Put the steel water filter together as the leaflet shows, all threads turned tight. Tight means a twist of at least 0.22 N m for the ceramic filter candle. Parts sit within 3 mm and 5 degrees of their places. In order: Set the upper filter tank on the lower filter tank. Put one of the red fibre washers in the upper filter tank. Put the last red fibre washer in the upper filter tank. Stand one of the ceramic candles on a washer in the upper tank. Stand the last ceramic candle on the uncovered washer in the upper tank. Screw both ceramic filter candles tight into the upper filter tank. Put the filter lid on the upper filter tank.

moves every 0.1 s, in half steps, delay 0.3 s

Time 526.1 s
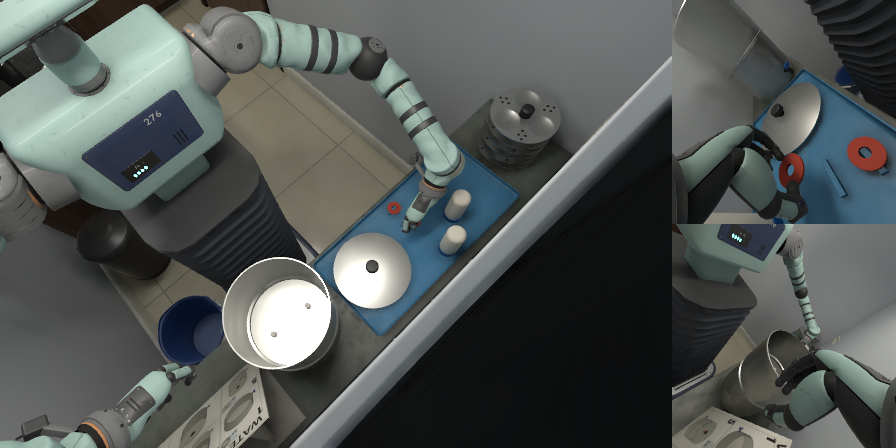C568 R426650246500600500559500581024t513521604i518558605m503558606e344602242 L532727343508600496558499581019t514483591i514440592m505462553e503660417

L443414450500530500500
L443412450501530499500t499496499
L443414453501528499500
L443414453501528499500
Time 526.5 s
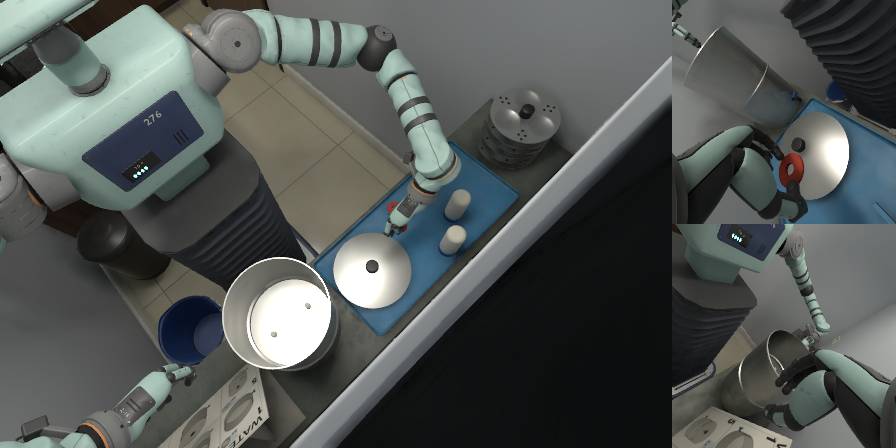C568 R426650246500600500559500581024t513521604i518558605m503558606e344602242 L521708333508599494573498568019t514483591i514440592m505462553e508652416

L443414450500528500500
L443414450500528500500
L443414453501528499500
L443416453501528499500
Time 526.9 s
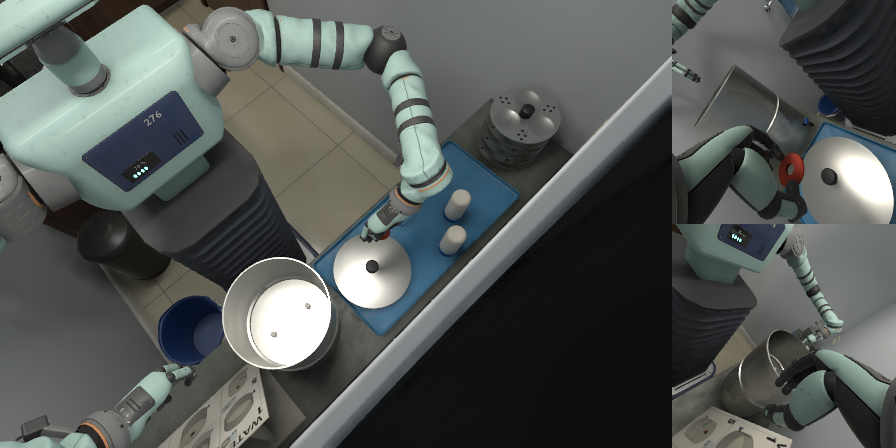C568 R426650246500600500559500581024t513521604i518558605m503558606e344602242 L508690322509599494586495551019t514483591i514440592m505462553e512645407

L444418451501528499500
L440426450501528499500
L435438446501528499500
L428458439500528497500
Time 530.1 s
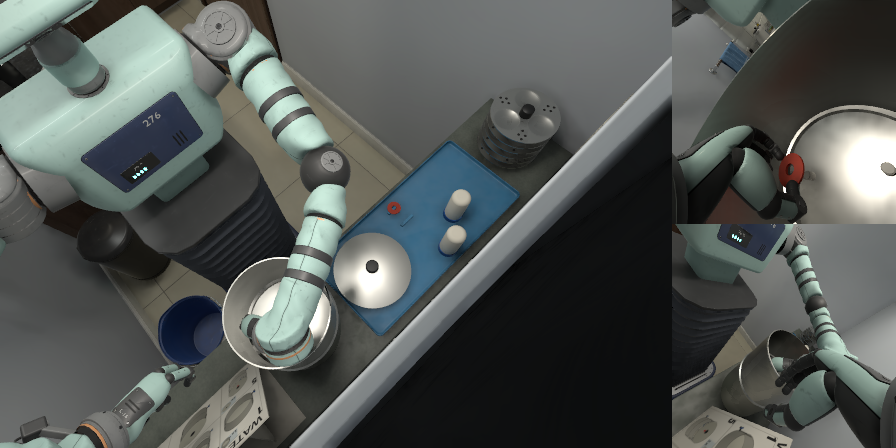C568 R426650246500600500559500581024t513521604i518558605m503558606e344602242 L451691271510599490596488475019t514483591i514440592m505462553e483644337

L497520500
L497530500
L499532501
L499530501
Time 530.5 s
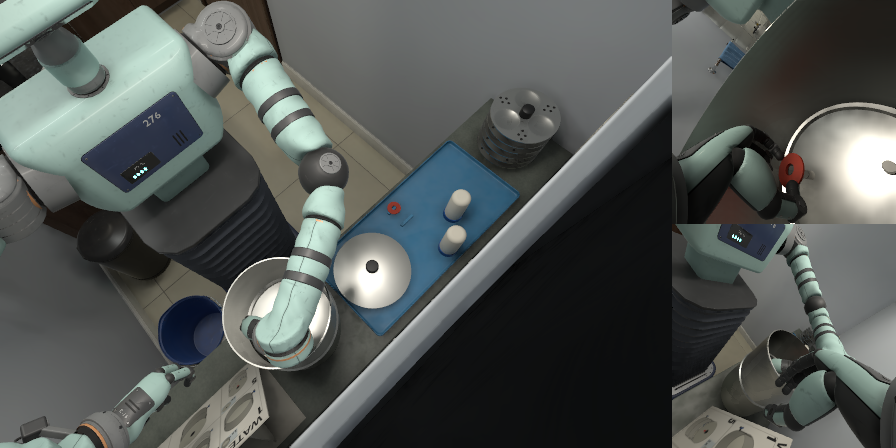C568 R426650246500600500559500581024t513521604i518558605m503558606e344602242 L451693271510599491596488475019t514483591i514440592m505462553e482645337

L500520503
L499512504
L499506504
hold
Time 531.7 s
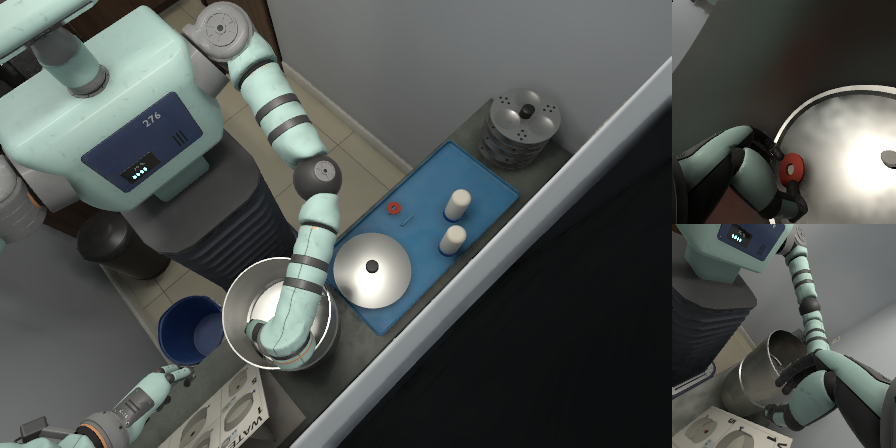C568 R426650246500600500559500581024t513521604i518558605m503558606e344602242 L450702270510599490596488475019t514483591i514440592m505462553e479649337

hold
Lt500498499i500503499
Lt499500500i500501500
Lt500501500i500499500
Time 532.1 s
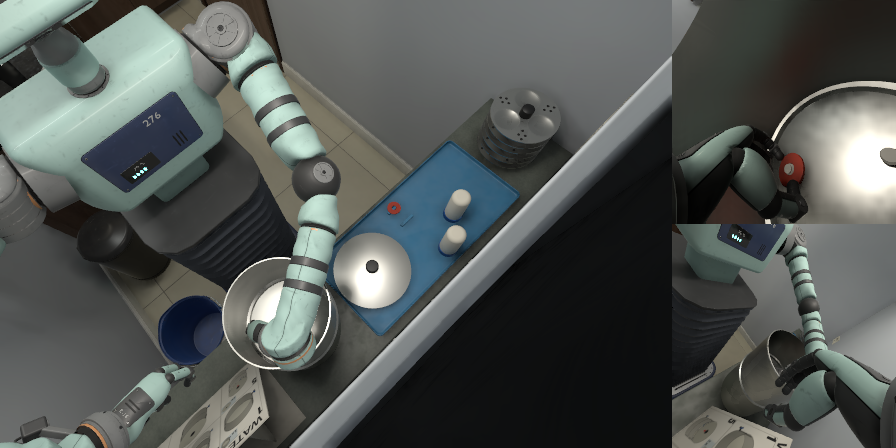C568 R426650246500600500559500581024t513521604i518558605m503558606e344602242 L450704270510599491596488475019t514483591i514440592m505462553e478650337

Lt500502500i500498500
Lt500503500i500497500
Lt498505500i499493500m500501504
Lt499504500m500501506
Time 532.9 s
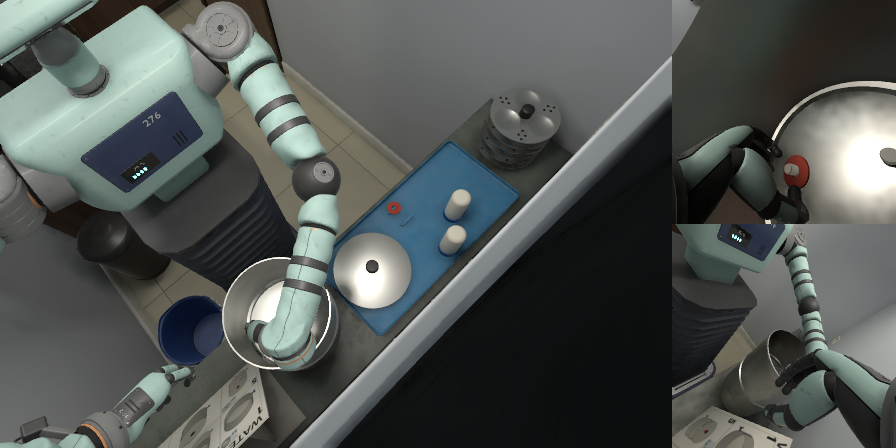C568 R426650246500600500559500581024t513521604i518558605m503558606e344602242 L450704270510599490596488475027t513488591i514433592m505463557e478650337

L501482504
L499464504
L499444504
L499426504e515458496
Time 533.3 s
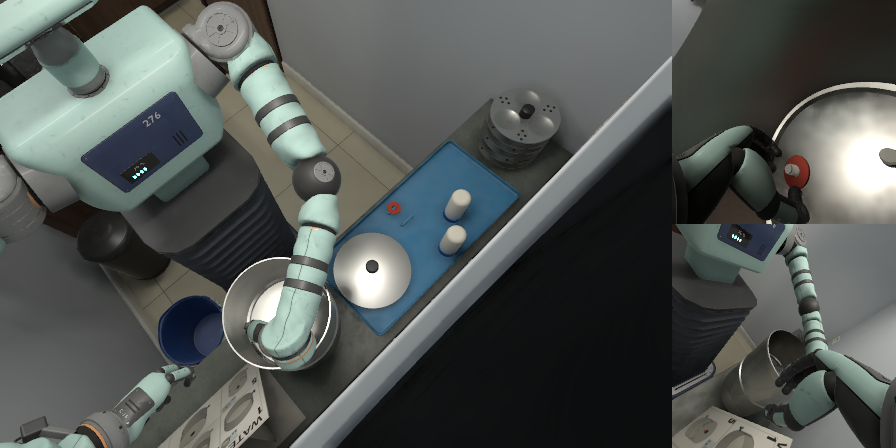C568 R426650246500600500559500581024t513521604i518558605m503558606e344602242 L450703270510599490596488475028t513488591i513433592m505464562e479650337

L500414503e515448493
L500408503e513446493
L500406503
L500410503
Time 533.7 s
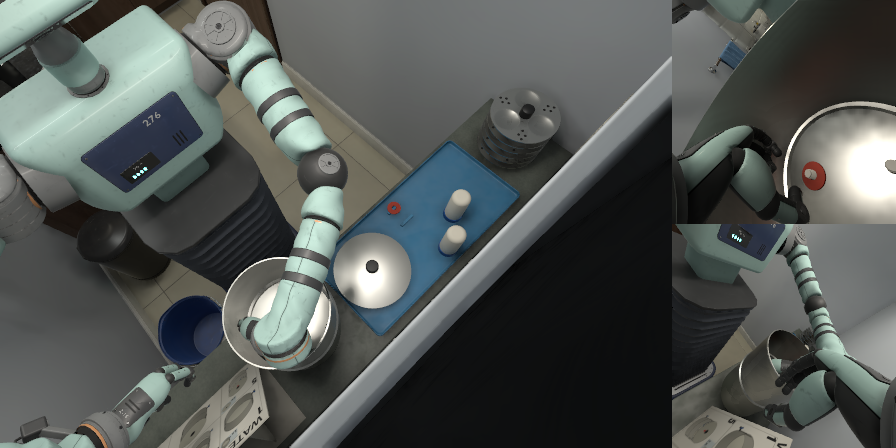C568 R426650246500600500559500581024t513521604i518558605m503558606e344601242 L450690270510599490596488475028t513488591i513433592m505464562e482644337

L499420504
L499436504
L500456503
L500476503
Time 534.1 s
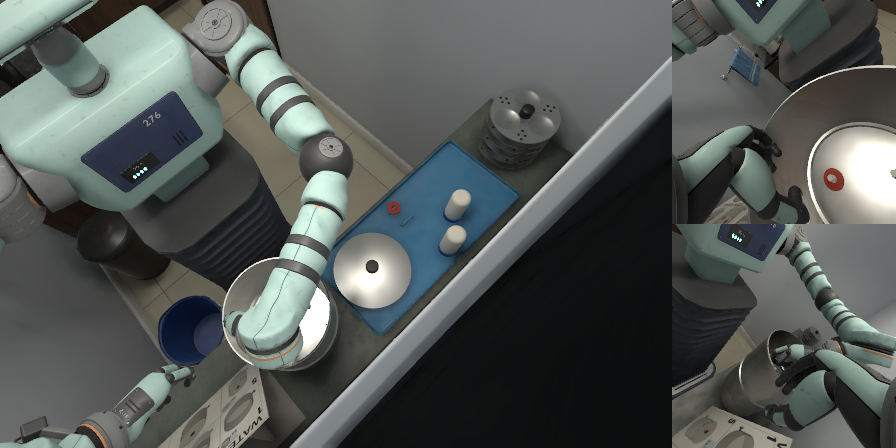C568 R426650246500600500559500581024t513521604i518558605m503558606e344601242 L450671270510599490596488475028t513488591i513433592m505464562e485632336

L500490503
hold
hold
hold
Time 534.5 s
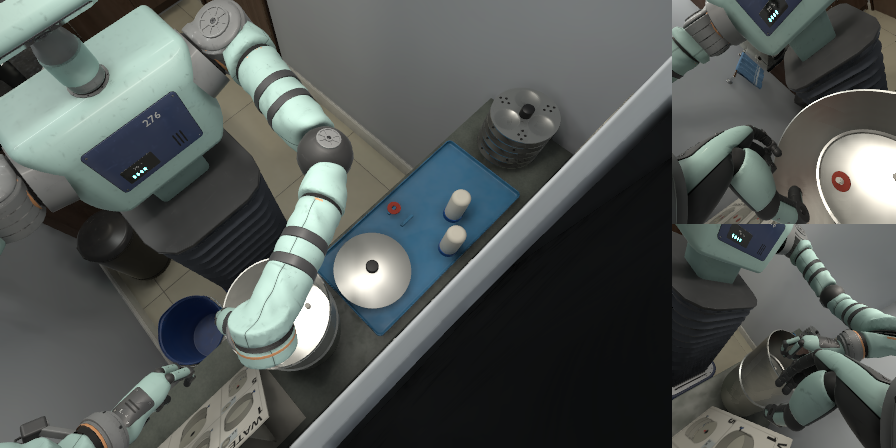C568 R426650246500600500559500581024t513521604i518558605m503558606e344601242 L450663270510599490596488475028t513488591i513433592m505464562e485626335

L500492506
L500486506
L500480503
L500478503
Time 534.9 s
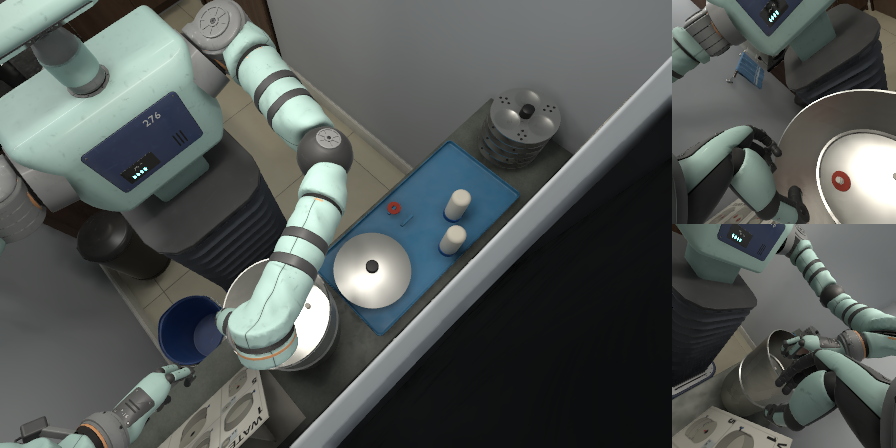C568 R426650246500600500559500581024t513521604i518558605m503558606e344601242 L450663270510599491596488475028t513488591i513433592m505464562e485626335

L499480504
L500484503
hold
hold
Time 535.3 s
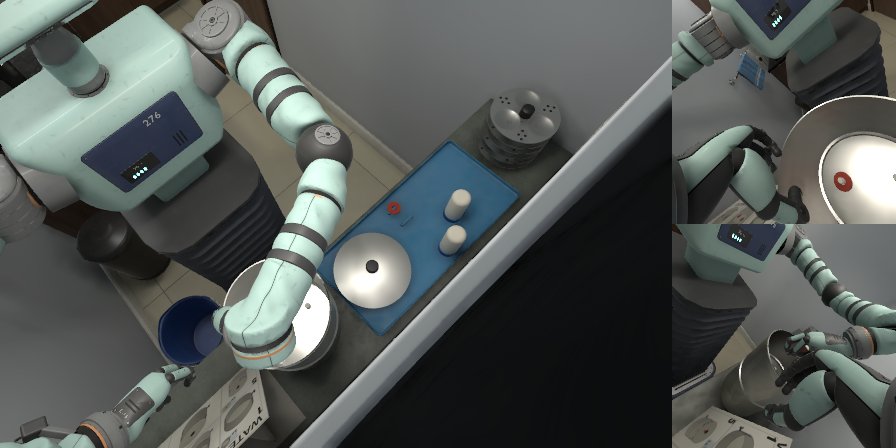C568 R426650246500600500559500581024t513521604i518558605m503558606e344601242 L450659270510599491596488475028t513488591i513433592m505464562e485624335

hold
Li499499501
Lt501503506i499495508
Lt501511511i499487512
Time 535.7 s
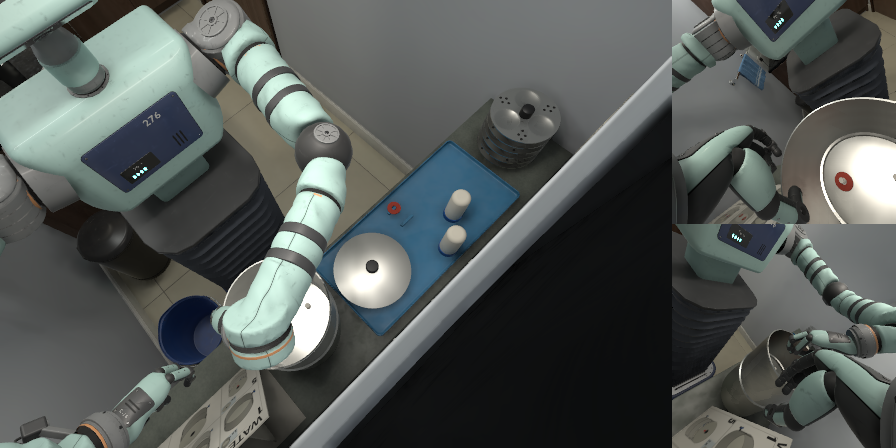C568 R426650246500600500559500581024t513521604i518558605m503558606e344601242 L450658270510599491596488475028t513488591i513433592m505464562e485623335

Lt500518512i500483511
Lt500518507
Lt501513501i501493500
Lt499505499i501497499
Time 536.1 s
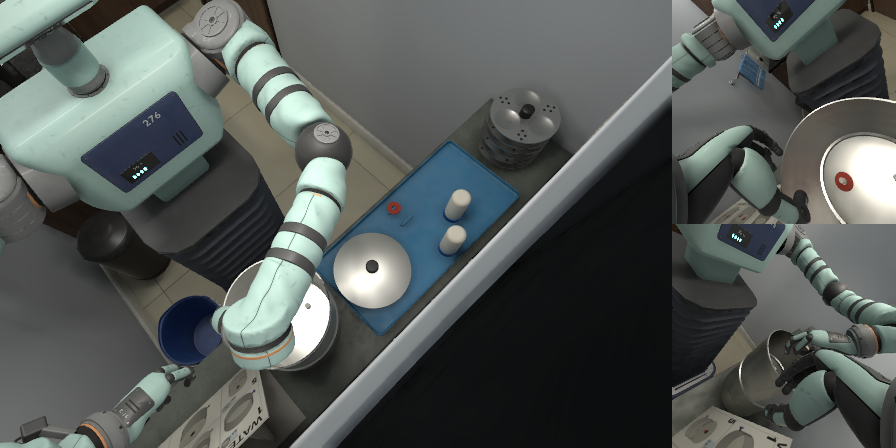C568 R426650246500600500559500581024t513521604i518558605m503558606e344601242 L450658270510599491596488475039t514495599i512423602m505464562e485623335

Lt499502499
hold
hold
L502496507t500499500i500501500
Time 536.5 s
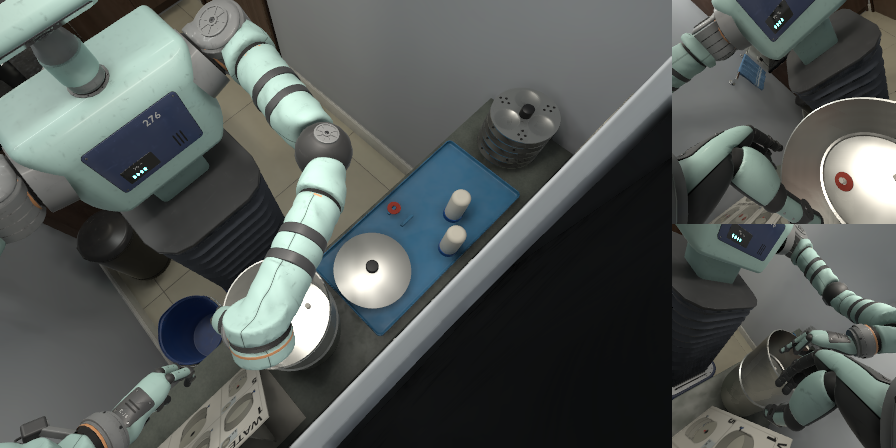C568 R426650246500600500559500581024t513521604i518558605m503558606e344601242 L450658270510599491596488475058t514510603i513414605m505464562e485623335

L507496515499496501500t500489502i500507501
L517498525500492503500t500483501i500512500
L533498543500484503500t500484501
L546498561500476506500t500488500
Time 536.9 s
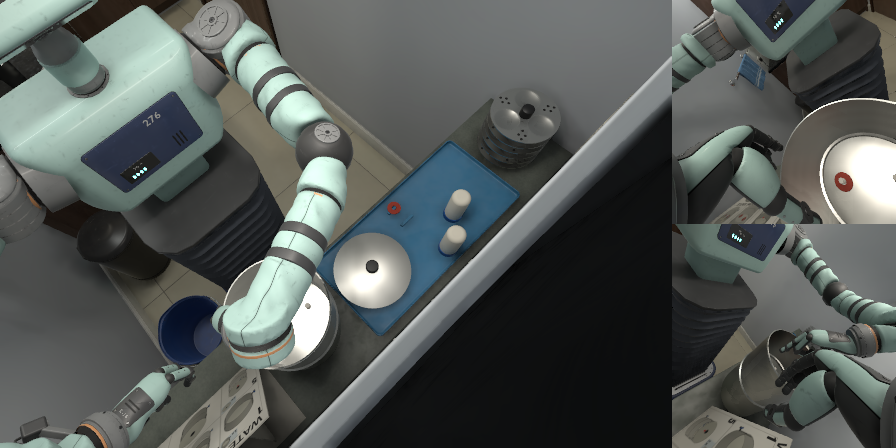C568 R426650246500600500559500581024t513521604i518558605m503558606e344601242 L451658270510599490596488475057t513510603i513416605m505464562e485623335

L559496577500470506500t500495500i500505499
L566496587502466507500t500497500
L569498589502466507500t500495500i500505500
L569500589502466507500t500499500i500502500
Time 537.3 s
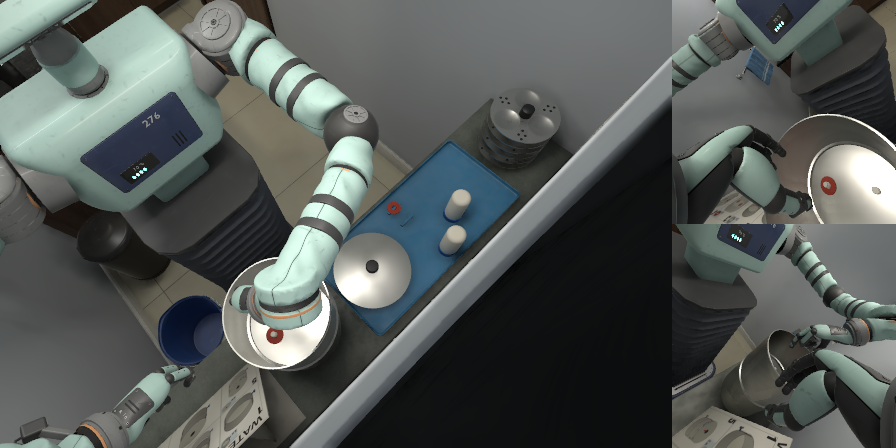C568 R426650246500600500559500581024t513521604i518558605m503558606e344601242 L458658280508599491599491489034t513492604i513427605m505464562e496626345

L568504588503464508500t500497500i500504500
L565512585504464507500t500501500i499500500
L562528580503464506500
L556544574503464506500
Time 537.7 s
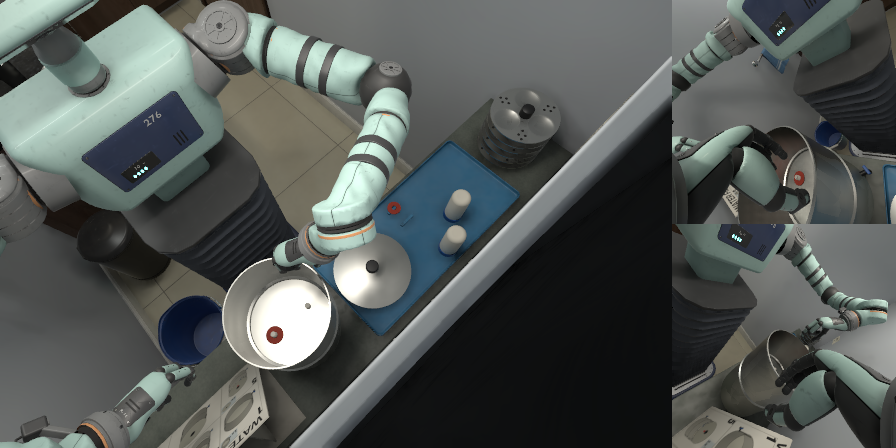C568 R426650246500600500559500581024t513521604i518558605m503558606e344602242 L474658299506600493599496515029t513489604i513432605m505464562e510629368

L552562567504464504500i500499500
L549574561504464504500
L546578559504464504500
L545580560504466504500
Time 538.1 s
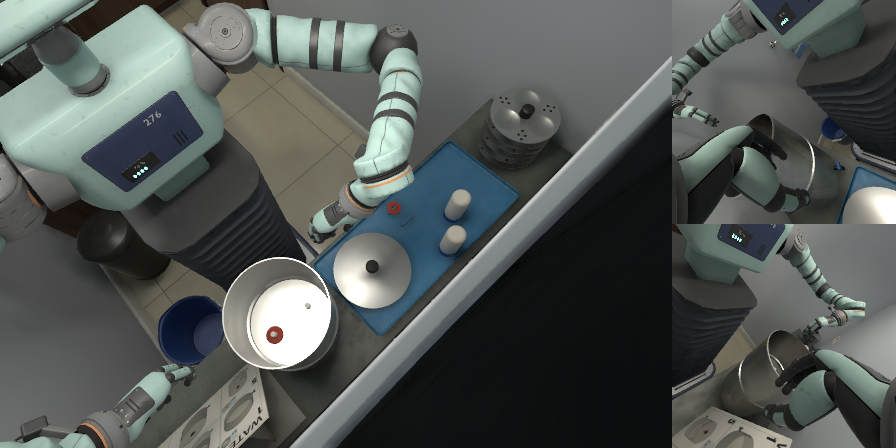C568 R426650246500600500559500581024t513521604i518558605m503558606e344602242 L487666316503600496591500542029t513489604i512432605m505464562e515633393

L545578560504466504500
L545578560504464504500
L546578559503464503500
L545580557504464501500
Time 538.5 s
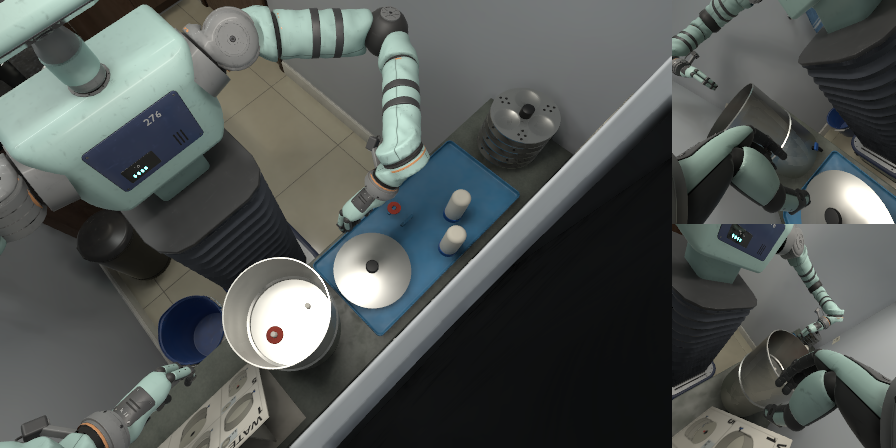C568 R426650246500600500559500581024t513521604i518558605m503558606e344602242 L497684329499600499576501565029t513490604i512431605m505464562e512639413

L543580559506464503500e480508544
L545578560506464503500
L546578559504464501500
L545576557506466500500
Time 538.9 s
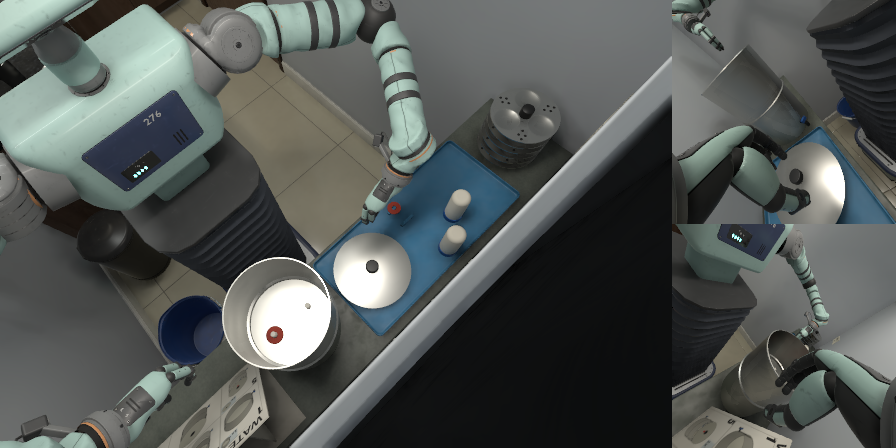C568 R426650246500600500559500581024t513521604i518558605m503558606e344602242 L507702342496600501555501583029t513490604i512431605m505464562e507643426

L539568552506470500500
L530558543504474501500
L522542532503480500500
L514524520503488500500
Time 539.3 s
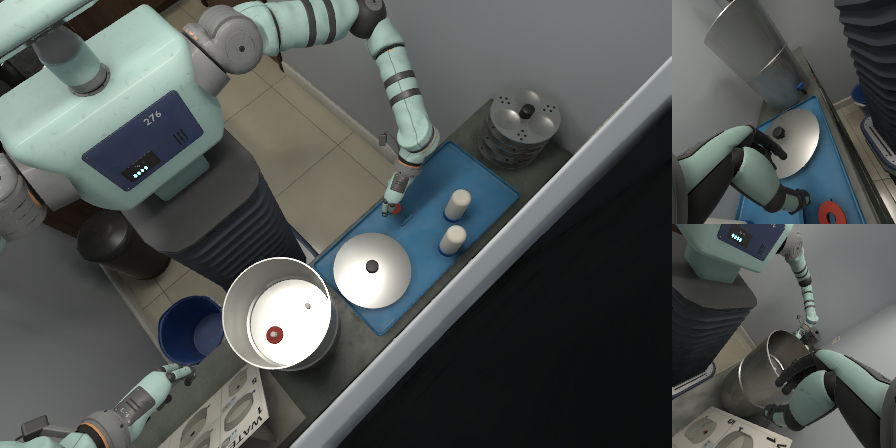C568 R426650246500600500559500581024t513521604i518558605m503558606e344602242 L517719354493600504532498595029t513490604i513431605m505464562e502646434

L506508508501494499500
hold
hold
hold
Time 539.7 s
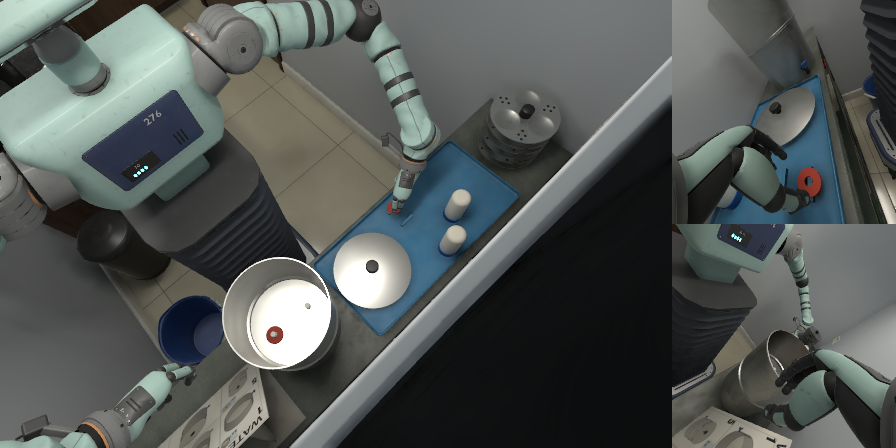C568 R426650246500600500559500581024t513521604i518558605m503558606e344602242 L522728360491600505519497598029t513490604i513431605m505464562e500650436

hold
hold
L496498499
hold
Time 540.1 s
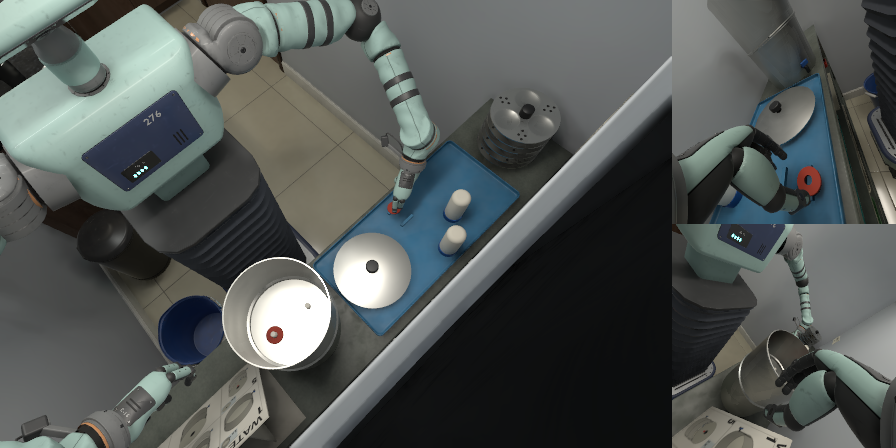C568 R426650246500600500559500581024t513521604i518558605m503558606e344602242 L522728360492600505519497598029t513490604i513431605m505464562e500650436

hold
hold
L497504500
L499514499
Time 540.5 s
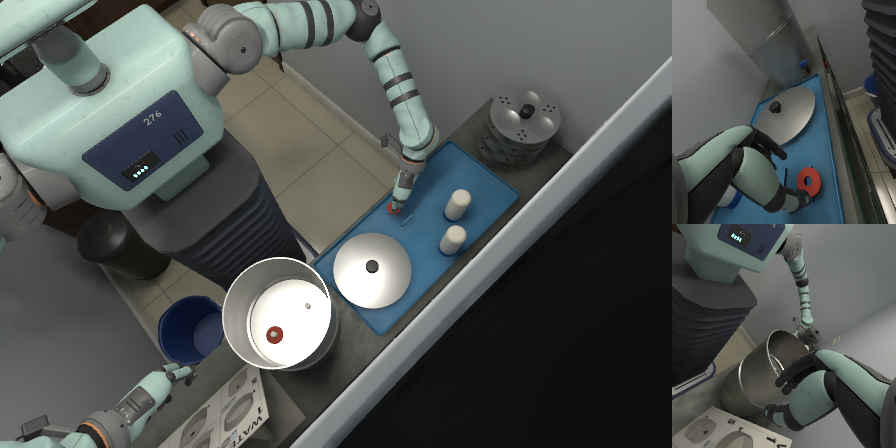C568 R426650246500600500559500581024t513521604i518558605m503558606e344602242 L522728360492600505519497598029t513490604i513431605m505464562e500650436

L499526499
L497536497
L497538500
L497532500
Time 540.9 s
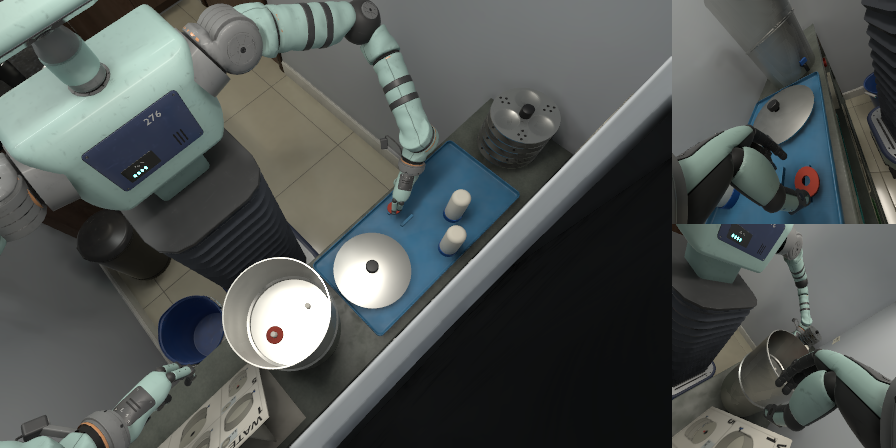C568 R426650246500600500559500581024t513521604i518558605m503558606e344602242 L522731360492600505519497598029t513490604i513431605m505464562e500651435

L497520500
L499510501
hold
hold
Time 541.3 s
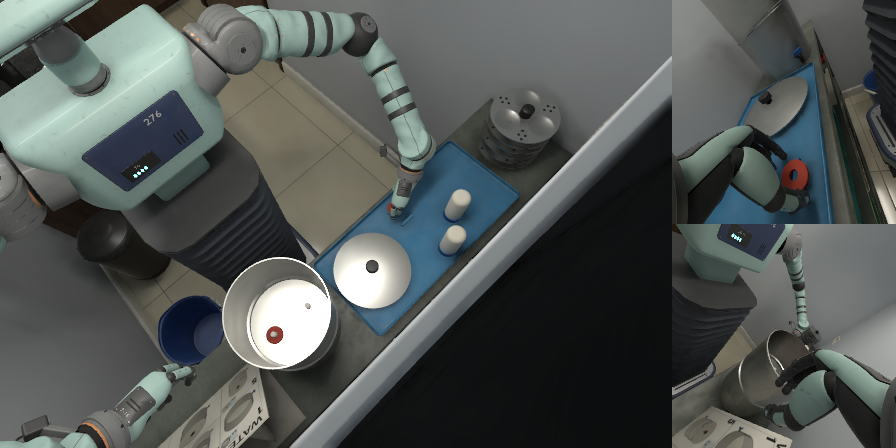C568 R426650246500600500559500581024t513521604i518558605m503558606e344602242 L522739359492600505519497598029t513490604i513431605m505464562e498657433

hold
Lt499495500i500505500
hold
Lt500495500i500505500
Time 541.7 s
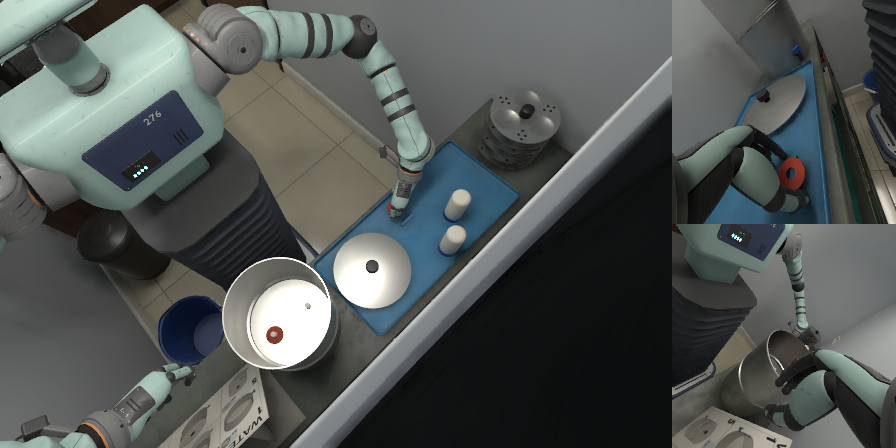C568 R426650246500600500559500581024t513521604i518558605m503558606e344602242 L522740360492600505519497598029t513490604i513431605m505464562e498659432

Lt500496500i500505500
Lt500496500i500505500
Lt500496500i500505500
Lt500498500i500503500
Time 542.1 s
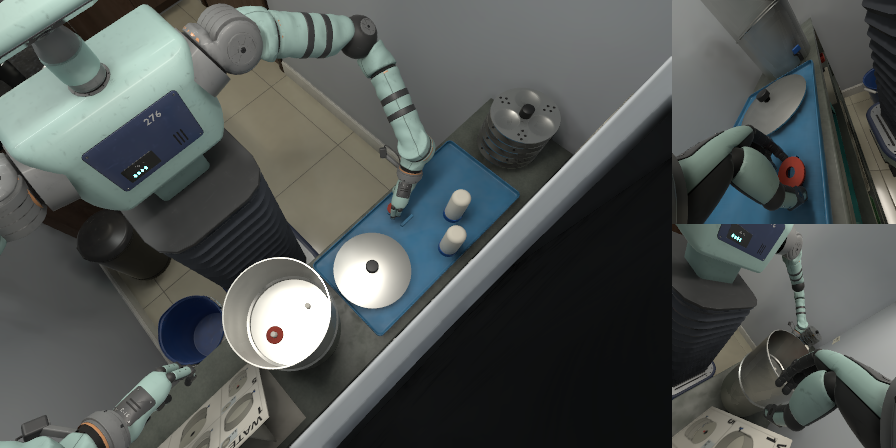C568 R426650246500600500559500581024t513521604i518558605m503558606e344602242 L522740360492600505519497598022t512485604i513436605m505464562e498658432

Lt501494499i501506499m500500498
Lt501492498i501507498m500500497
Lt501490498i501509498
Lm500500497
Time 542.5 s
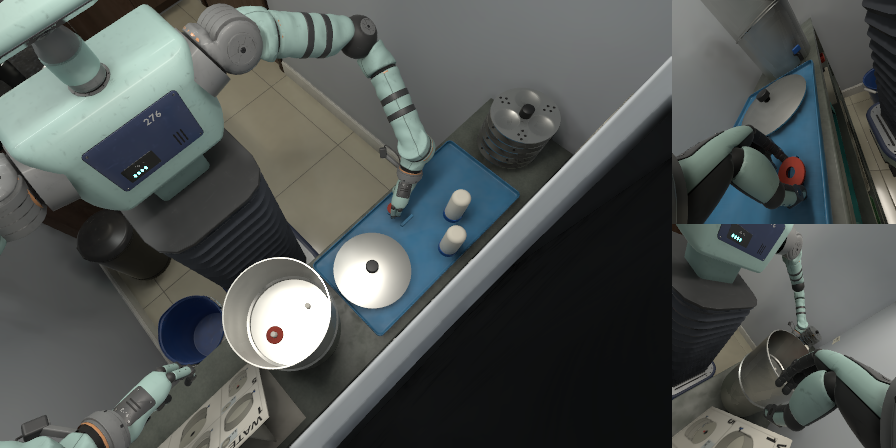C568 R426650246500600500559500581024t513521604i518558605m503558606e344602242 L522740360492600505519497598020t513484605i512438606m505464562e498658432

Li500505499m500500497
Li500504500
L497496500t500496500m500500497
L497492500t500495499
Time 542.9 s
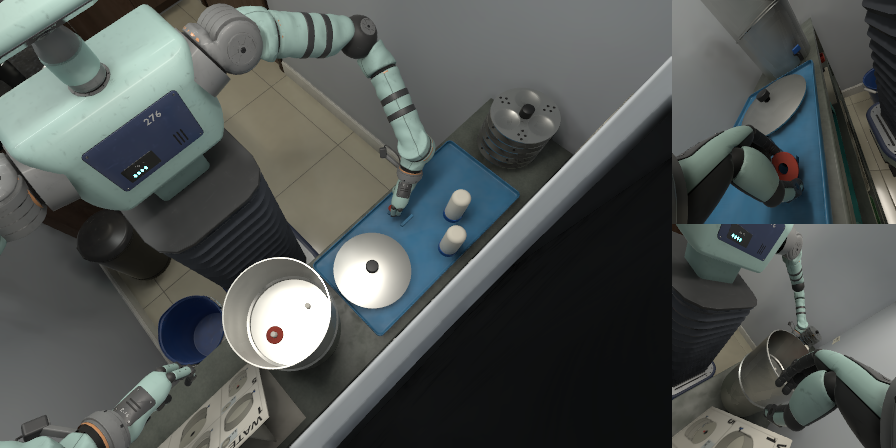C568 R426650246500600500559500581024t513521604i518558605m503558606e344602242 L522740360492600505519497598010t514477603i513445604m505464558e498658432

L497482500t500494499i501504499m500500498
L497464497t500493499i501504499m500500498
L493446493500496500500i501504499m500499498
L486428483503490500500i500503500
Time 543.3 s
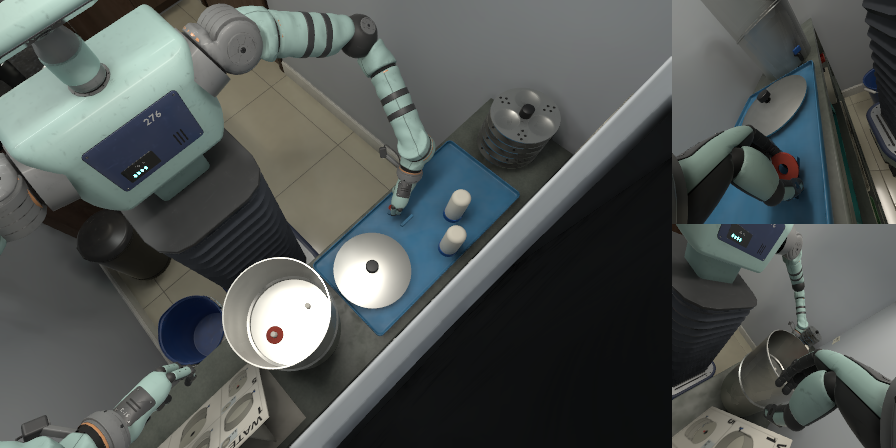C568 R426650246500600500559500581024t513521604i518558605m503558606e344602242 L522739359492600505519497598007t514476604i513448604m505464555e498658432

L477420469504484499500t499501502i499498502m500500509
L470422459504480499500t499501502i499498502
L478452473501486499500t499499501i499500501
L491484492t500496500i500503500
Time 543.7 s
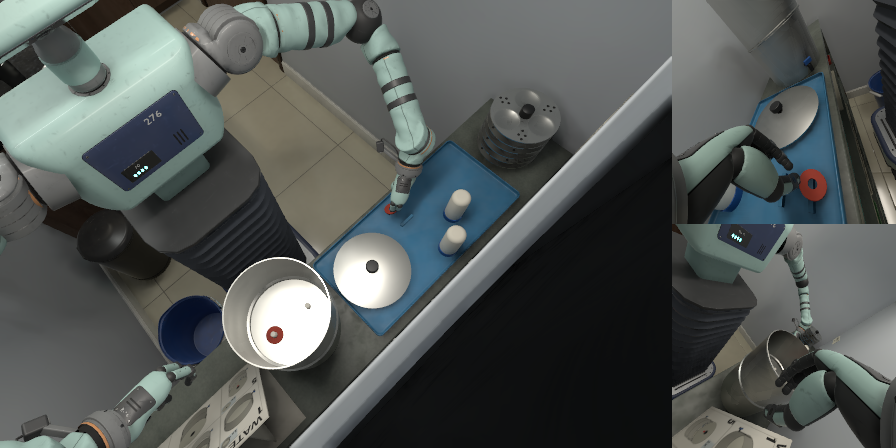C568 R426650246500600500559500581024t513521604i518558605m503558606e344602242 L520726357493600506514495599000t514470603i514452603m505463553e500650435

Lt500495500i500504500
Lt500495500i501504500
L499498501500500500500t500496500i501504500
Lt500507500i499494500
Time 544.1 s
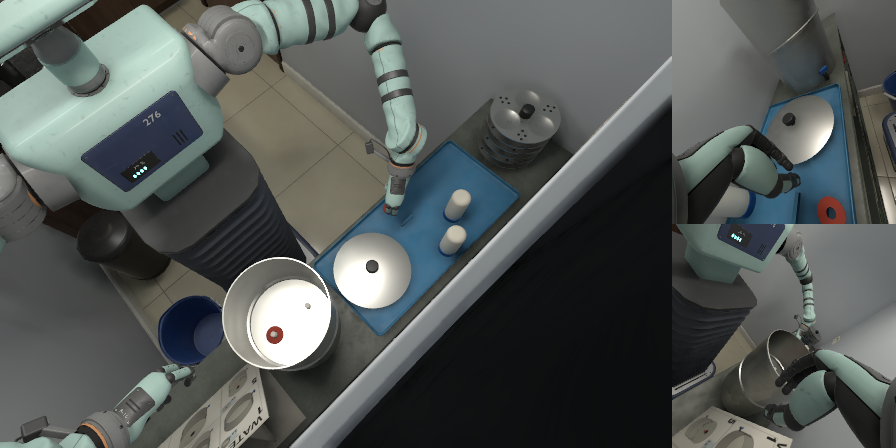C568 R426650246500600500559500581024t513521604i518558605m503558606e344602242 L516719352493600507506494600000t513469604i513451605m505463562e503643435

L497496500t500514500i499487500
Lt500519500i499482500
Lt500519500i500482500
Li500488500
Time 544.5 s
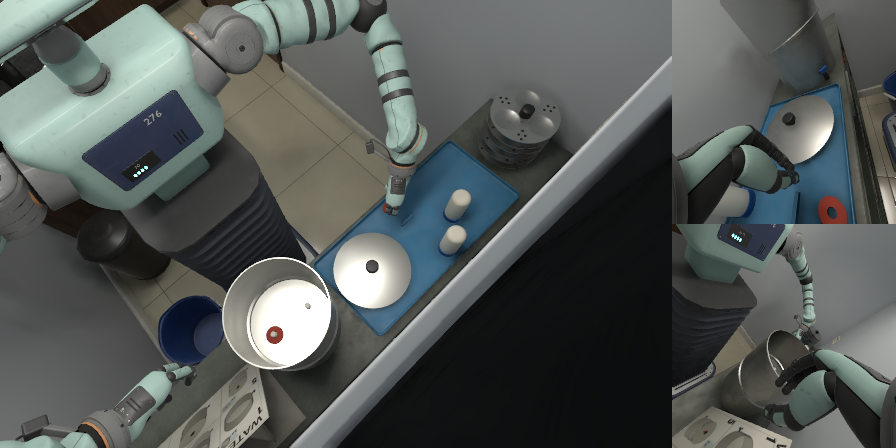C568 R426650246500600500559500581024t513521604i518558605m503558606e344602242 L516719352493600507506494600000t513468605i514452605m505463563e503643435

hold
hold
hold
hold
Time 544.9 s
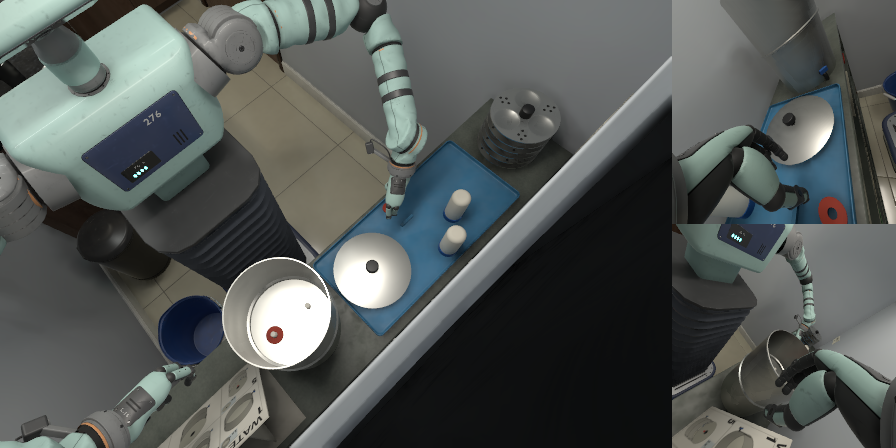C568 R426650246500600500559500581024t513521604i518558605m503558606e344602242 L516719352493600507506494600027t513488605i513433605m505463563e503643435

hold
hold
hold
L499502507497508497500
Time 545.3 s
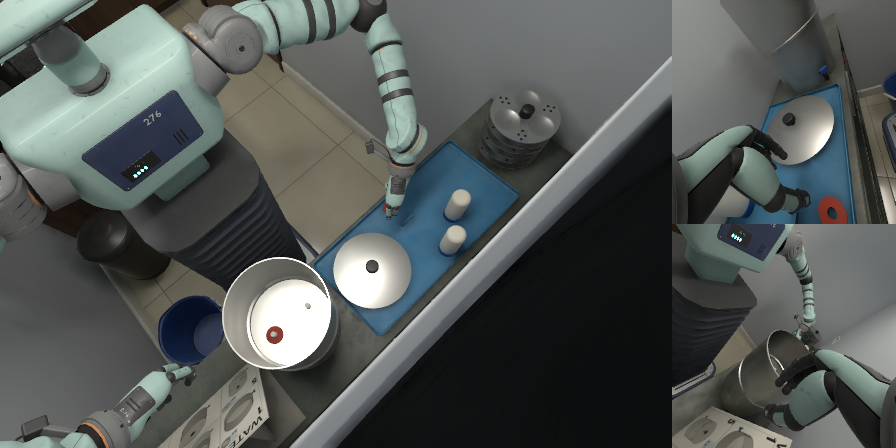C568 R426650246500600500559500581024t513521604i518558605m503558606e344602242 L516719352493600507506494600030t513490605i513432605m505463563e503643435

L499506513494516494500
L499514521491528489500
L502522530487542485500
L502526532487548482500
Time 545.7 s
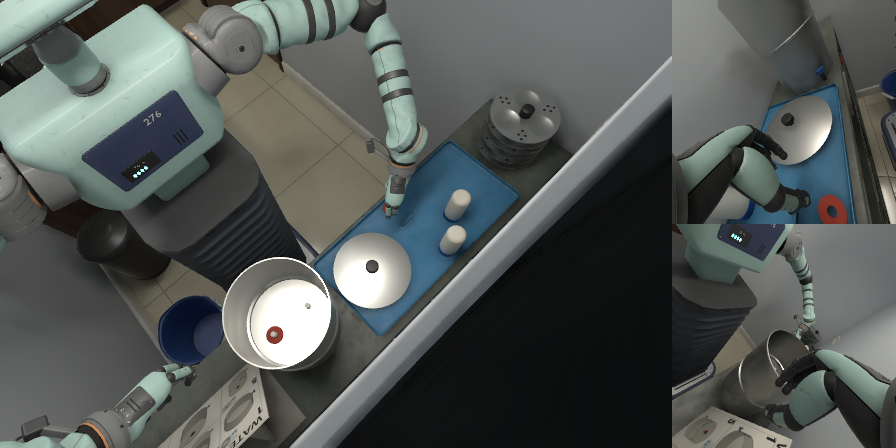C568 R426650246500600500559500581024t513521604i518558605m503558606e344602242 L516719353495600506510495599030t513490605i513432605m505463563e502643435

L501526531490544482500
L500518525494534486500
L499510516496522490500
L499504507497512494500
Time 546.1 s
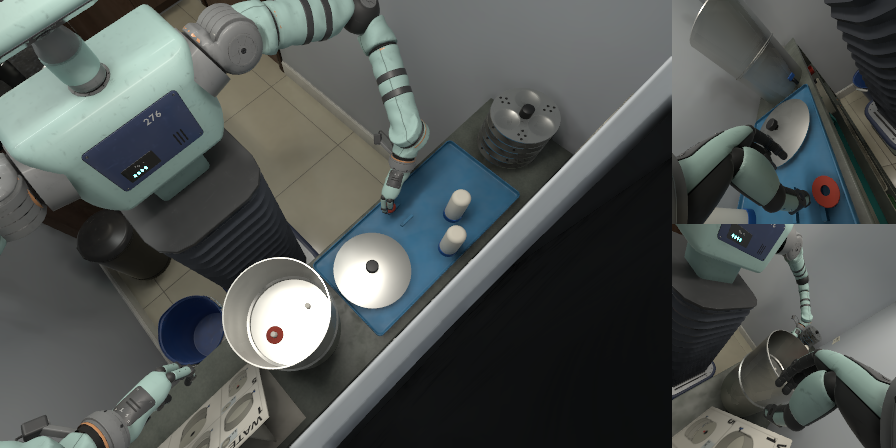C568 R426650246500600500559500581024t513521604i518558605m503558606e344602242 L517725359506600497539500592030t513490605i513432605m505463563e499647439

L499498501500504497500
hold
hold
L499506501
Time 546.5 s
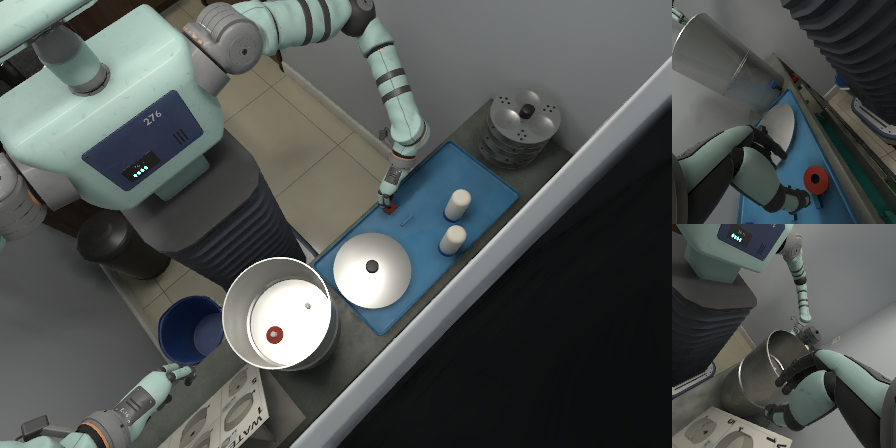C568 R426650246500600500559500581024t513521604i518558605m503558606e344602242 L518727361512599492552500585030t513490605i513432605m505463563e497650440

L499516501
L499528501
L500536503
L499538501
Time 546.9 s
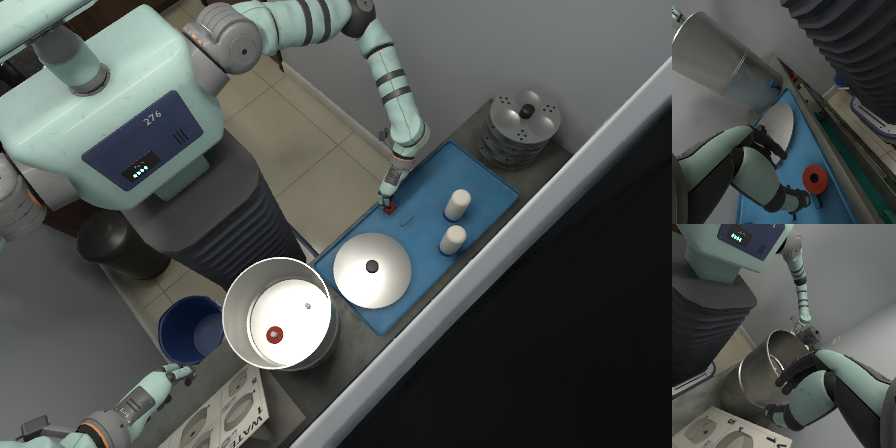C568 R426650246500600500559500581024t513521604i518558605m503558606e344602242 L518728361512599493552500586030t513490605i513432605m505463563e497650440

L499534501
L499522501
L497510500
hold
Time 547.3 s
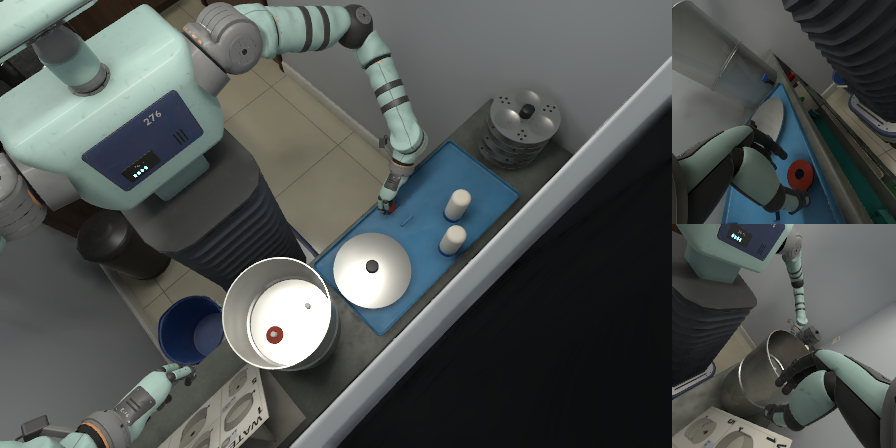C568 R426650246500600500559500581024t513521604i518558605m503558606e344602242 L518737361512599493552500586030t513490605i513432605m505463563e496656438

hold
hold
Lt500494500i500505500
hold
